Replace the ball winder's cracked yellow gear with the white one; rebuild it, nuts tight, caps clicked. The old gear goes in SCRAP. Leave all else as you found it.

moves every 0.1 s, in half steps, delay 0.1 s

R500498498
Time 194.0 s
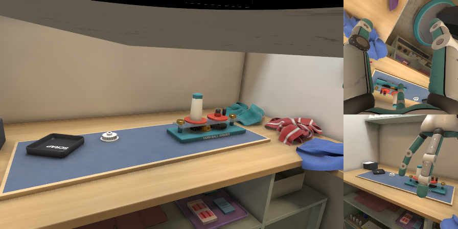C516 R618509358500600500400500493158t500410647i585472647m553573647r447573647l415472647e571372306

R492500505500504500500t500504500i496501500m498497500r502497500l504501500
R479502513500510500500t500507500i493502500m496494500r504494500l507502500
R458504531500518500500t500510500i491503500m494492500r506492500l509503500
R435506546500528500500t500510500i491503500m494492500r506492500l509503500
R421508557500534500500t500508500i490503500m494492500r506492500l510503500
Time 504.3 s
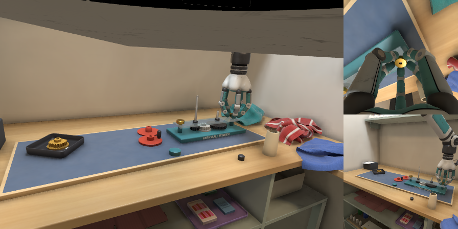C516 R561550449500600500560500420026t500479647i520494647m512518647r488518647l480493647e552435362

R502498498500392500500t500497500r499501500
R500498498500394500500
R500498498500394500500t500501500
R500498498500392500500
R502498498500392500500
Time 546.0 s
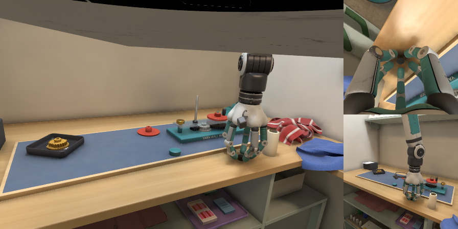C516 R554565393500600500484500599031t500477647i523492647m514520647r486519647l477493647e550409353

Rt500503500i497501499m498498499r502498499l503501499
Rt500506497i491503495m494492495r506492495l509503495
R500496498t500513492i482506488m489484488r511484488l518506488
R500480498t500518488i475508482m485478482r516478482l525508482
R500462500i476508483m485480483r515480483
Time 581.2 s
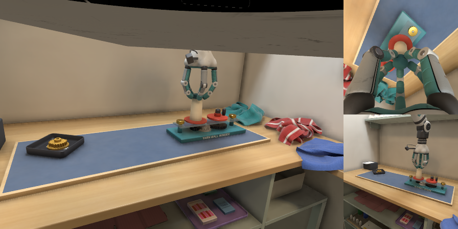C516 R523530430500600500483500599032t500476647i523495646m514519646r485518646l476494647e534404350

Rt500493500i507496501m505506501r496507501l494497500
Rt500497500m502503501
R502496498l499499500
R502482498t500496500i504498500m502503500r498503500l496498500
R504466496t500493500i507498500m504506500r496506500l493497500
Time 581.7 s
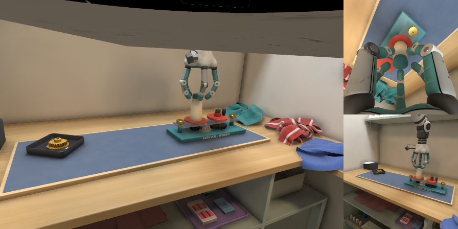C516 R523530430500600500483500599050t500467647i531490647m519527647r480526647l469490647e534404350

R510452493t500490500i509497500m506508500r495508500l490497500
R519448487t500489500i510497500m507509500r494509500l489497500
R544458473t500489500i511496500m507509500r493510500l489497500
R569476456t500489500i511496500m507510500r493510500l489496500
R587492444t500489500i511496500m507510500r493510500l489496500
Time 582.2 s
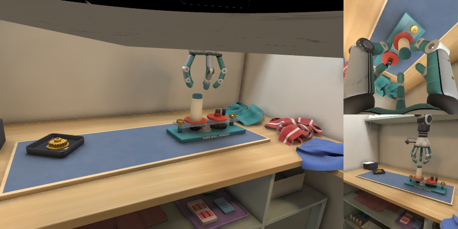C516 R527519427500600500483500598076t500453647i543486647m527537647r473537647l456486647e536396345

R590500440t500489500i511496500m507510500r493509500l489496500
R592504440t500489500i511496500m507509500r493509500l489496500
R592506440t500489500i511497500m507509500r493509500l489496500
R590506440
R583504445
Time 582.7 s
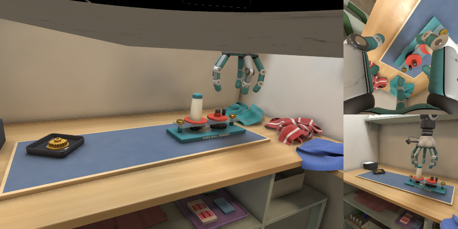C516 R551520412499600500483500599111t500436647i560480647m537551647r463551647l440480647e547387337

R561502458
R540502473
R519500487
hold
hold
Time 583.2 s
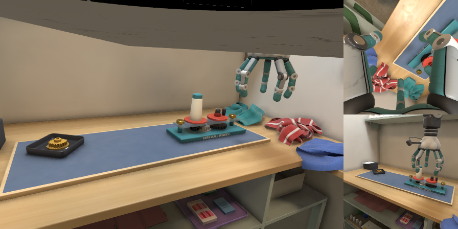C516 R565521403499600500483500598119t500432647i564479647m540554647r460554647l436479647e553384333

hold
hold
hold
hold
hold
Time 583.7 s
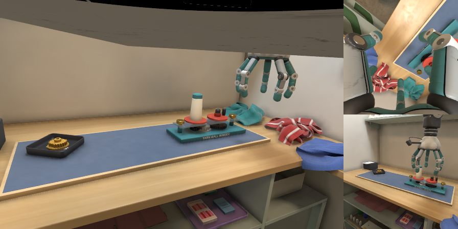C516 R565521403500600500483500599119t500432647i564479647m540555647r460554647l436479647e553384333

hold
hold
R500498498
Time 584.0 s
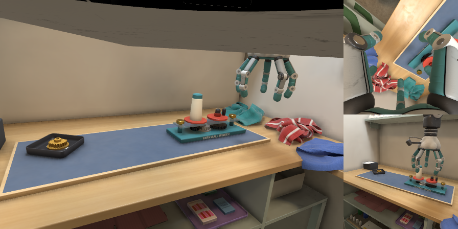C516 R565521403500600500483500599119t500432647i564479647m540555647r460554647l436479647e553384333

done
